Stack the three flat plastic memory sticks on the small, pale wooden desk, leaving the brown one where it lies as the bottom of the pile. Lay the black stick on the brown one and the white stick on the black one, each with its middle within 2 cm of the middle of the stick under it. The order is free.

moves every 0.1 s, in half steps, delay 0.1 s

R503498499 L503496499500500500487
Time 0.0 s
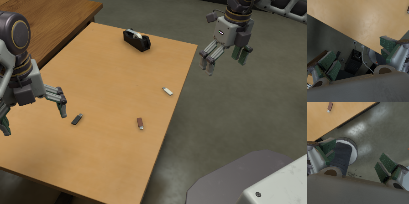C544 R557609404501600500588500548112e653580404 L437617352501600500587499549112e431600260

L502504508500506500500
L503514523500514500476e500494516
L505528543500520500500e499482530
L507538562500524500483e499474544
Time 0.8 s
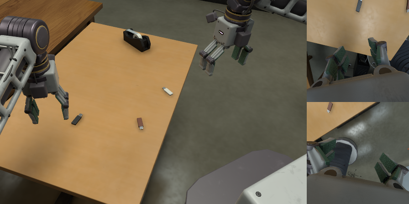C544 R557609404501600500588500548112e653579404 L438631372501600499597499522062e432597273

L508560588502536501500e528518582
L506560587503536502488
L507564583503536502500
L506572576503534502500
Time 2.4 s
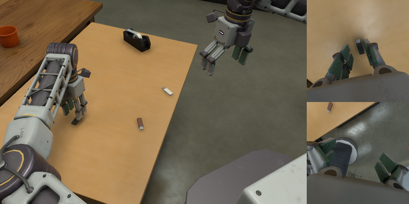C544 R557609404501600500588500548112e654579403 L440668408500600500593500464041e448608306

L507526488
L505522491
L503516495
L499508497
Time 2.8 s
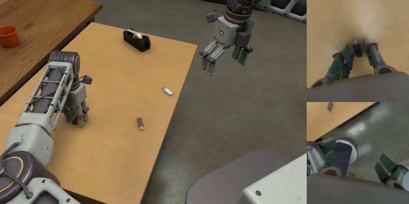C544 R557609404501600500588500548112e654579404 L441673406500600500593500464041e448610304

L501502498
L501498498
L502498497500500500460
hold
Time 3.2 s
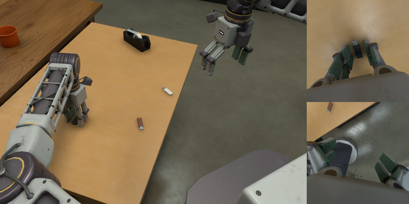C544 R557609404501600500588500548112e654579404 L441674406500600500593500464041e448611304

hold
hold
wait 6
L501496498
L500496496e500492507
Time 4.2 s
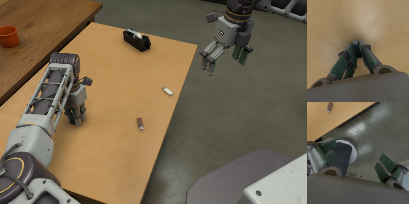C544 R557609404501600500588500548112e654579404 L441674406500600500593500464018e448611304

hold
hold
L503496499
R501496498500500500489
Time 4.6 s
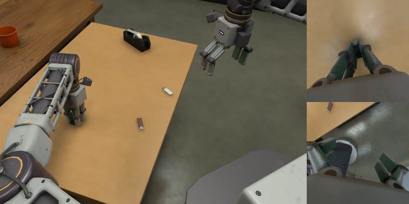C544 R557609404501600500588500548112e654579404 L441674405500600500593500464018e447610304

R495504504e495496501 L503484499
R489514514500498500480e495490501 L505468499
R480528530500496500500e486492503 L517448499500494500500
R469540544502494501484 L533434499500486500500
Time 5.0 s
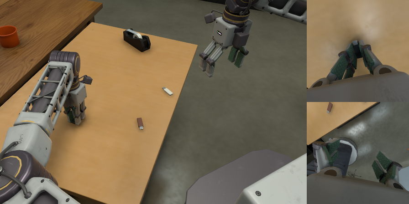C544 R556611406501600499587500549093e653578404 L442671406500600500593500464018e447609304

R460552555502494501500 L561438499500480500500
R456558562502494501485 L586454500500476500500
R456562567502494501500 L605474500500472500500
R455562568502492501485 L611488501498470499500
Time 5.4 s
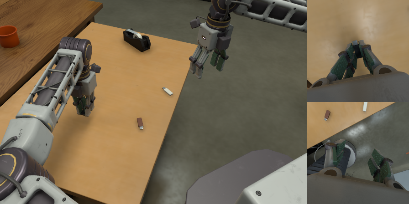C544 R548621417501600499585500552070e646581405 L454660406500600501597501477018e446607304

R454562566502492501500 L614498500498470499500
R454562566502494501485 L614502500500468500500e527514530
R455562564501494503500 L607504501501470498500
R457566561502492501493 L598506500501472498500
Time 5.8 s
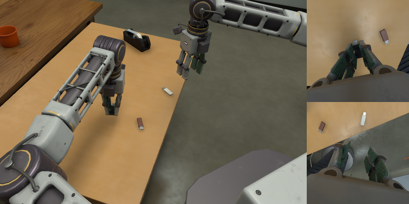C544 R538635432501600499582500557047e635586407 L477659406499600500600501500018e451610308

R460572555503492502500 L584508499501476498500
R463578550503494502500 L564508498500480500500
R470580543502494501500 L539504497500486500500
R475576534503494502500 L515500498
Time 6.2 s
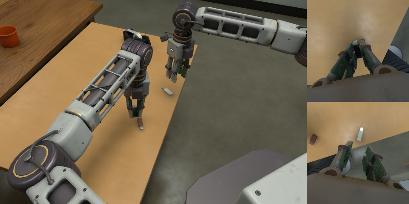C544 R530651445501600499579500561040e623591406 L495661406500600500598500518018e456614313

R481564524503494502500
R486550515
R492530509502498501500
hold
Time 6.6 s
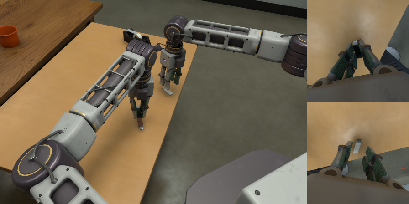C544 R526665451500600499577500564040e615597405 L497661406500600500598500521018e457614314

hold
hold
hold
hold
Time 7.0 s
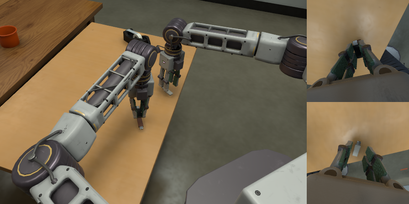C544 R525667451500600500577500564040e615598405 L497661406500600500598500521018e457614314

R500496496
R500494496
hold
hold
hold
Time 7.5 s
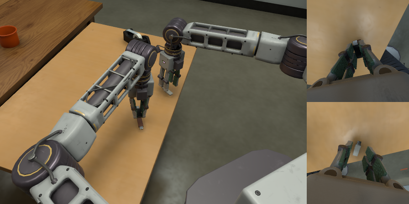C544 R525666451500600500577500564040e615598405 L497661406500600500598500521018e457614314

R501508494 L505514496
R503522490 L510532492
R504528489 L511542490500498500500
R505526491 L509540493
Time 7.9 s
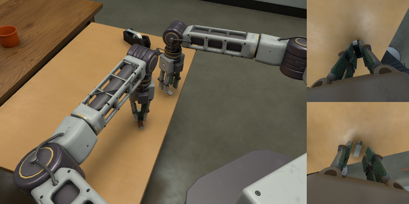C544 R526670450500600500577500564040e615599405 L498666405499600500598501521018e457616313

R503520495 L505530496
R502514497 L502520497
R499506497 L502510497
hold
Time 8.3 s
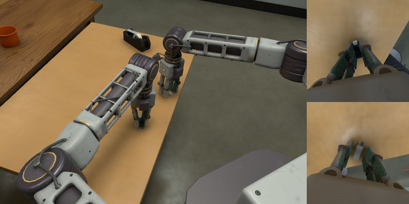C544 R526674449500600500577500564040e615601404 L499672405500600500598500521018e458619312

hold
R501496498500500500460
hold
hold
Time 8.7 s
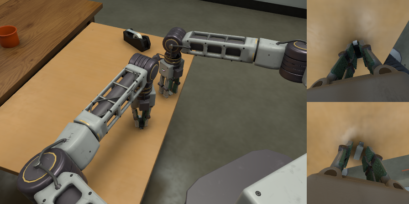C544 R526674449500600500577500564033e615601404 L499672405500600500598500521018e458619312

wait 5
L499500497
L499498497500500500514
L499498497500500500508
hold
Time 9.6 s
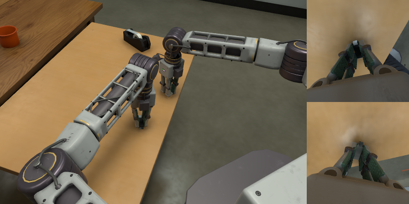C544 R526674449500600500577500564017e615601404 L499672405500600500598500521018e458619312

hold
R501494498 L501492498
R502482497 L501478498
R500464493500502500500 L498460496e493480503
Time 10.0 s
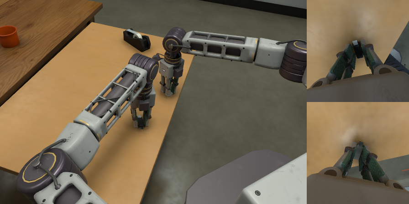C544 R526674449500600500577500564017e615601404 L499672405500600500598500521026e458619312

R493442484500508500500 L480440486
R482430471500514500500 L460428474500500500517
R469434447500518500500 L435440461
R456448425500522500500 L417460451500500500536
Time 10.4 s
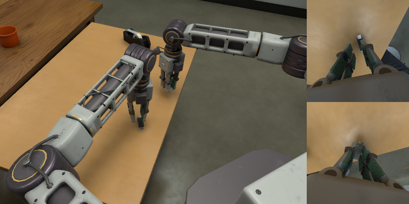C544 R524664447500600500580500560017e616597405 L495661403500600500598500521027e454614310

R447470413500524500500 L406474447
R444488411498524499500 L404480446498500499526
R445500409498526499500 L404484446e460486434
R446502410500526500500 L407484445498500499529e463482436
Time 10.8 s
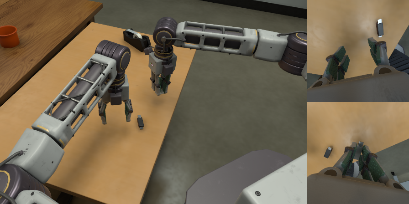C544 R514657430500600500589500545017e611595404 L476655392500600501598500521071e444612297

R451504415499524502500 L411482447e469482439
R457506423499522502500e457504486 L416484450499500502523e476486446
R466506440499518502500 L430486458e483488458
R474504457499514502500 L445488467e489492468
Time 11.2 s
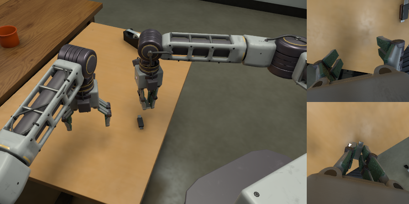C544 R503659412500600500596500528017e603596402 L456652381500600501598500521107e436608282

R488504477499508502500 L471492483e495494485
R500500493500504500500
hold
hold
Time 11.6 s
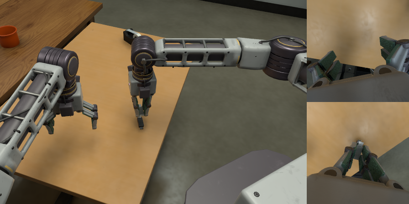C544 R499660406500600500598500521017e600597401 L448651377500600500598500521112e434606277

hold
hold
R503496499
R504496500
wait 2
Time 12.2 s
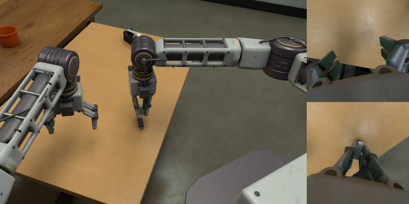C544 R499660406500600500598500521017e600597401 L449651377500600500598500521112e435606277

hold
R503514495
R502530492
R502540492 L503496499
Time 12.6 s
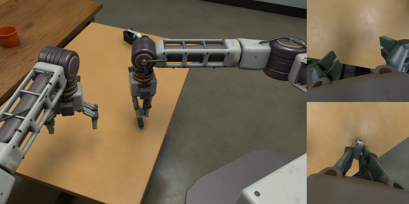C544 R499662406500600500598500521017e600597401 L449651377500600500598500521112e434606277

R501538494
R503530495
R504520498
R503508499
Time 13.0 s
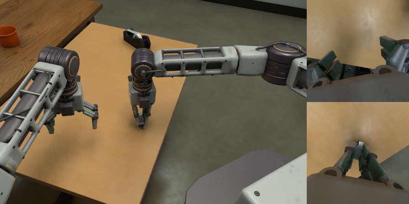C544 R499670405500600500598500521017e599601400 L449651377500600500598500521112e435606277

hold
hold
hold
R503496499500500500514
R503496499500500500508
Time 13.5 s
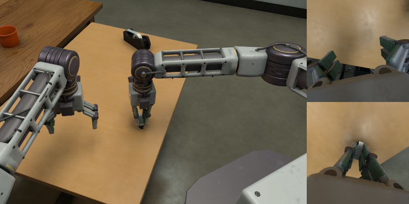C544 R499670405500600500598500521017e599601400 L449651377500600500598500521112e435606277

hold
hold
R503494499
R503480499
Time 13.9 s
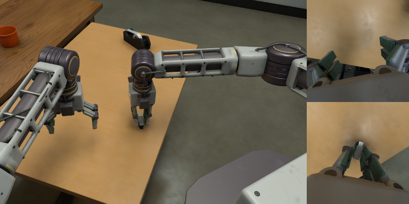C544 R499670405500600500598500521026e599601400 L449651377500600500598500521112e435606277

R504462500500500500527
R510436499
R520418498500500500540
R532410498500500500540
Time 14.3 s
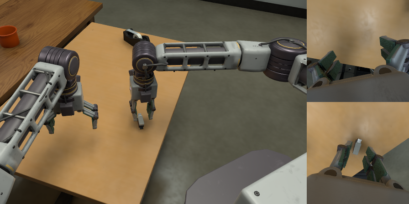C544 R500661405500600500598500521052e600598401 L449651377500600500598500521112e435606277

R540414498500500500540
R540426498500500500533
R535444500
R522470499
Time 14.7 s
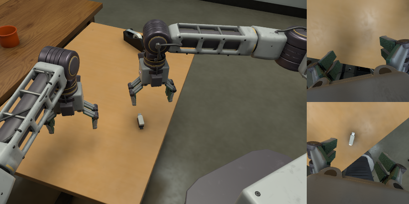C544 R508645405500600501598500521111e608591404 L449651377500600500598500521112e435606277

hold
hold
R503498499
hold
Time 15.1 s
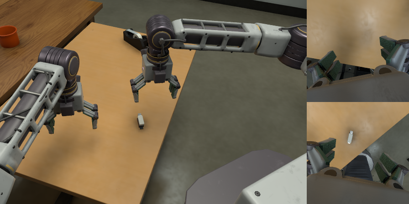C544 R509643405500600500598500521112e610589405 L449651377500600500598500521112e434606277

hold
hold
hold
hold
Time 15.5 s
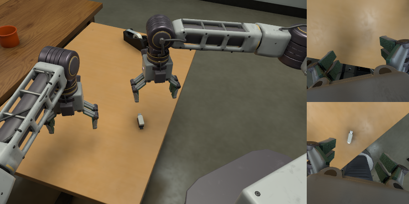C544 R509642405500600500598500521112e610589405 L449651377500600500598500521112e435606277

hold
hold
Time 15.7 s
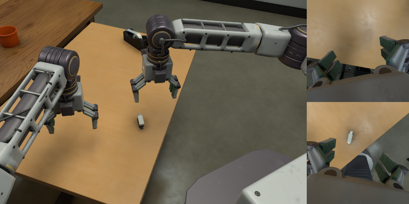C544 R509642405500600500598500521112e610589405 L449651377500600500598500521112e435606277

hold
hold
hold
hold
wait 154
done
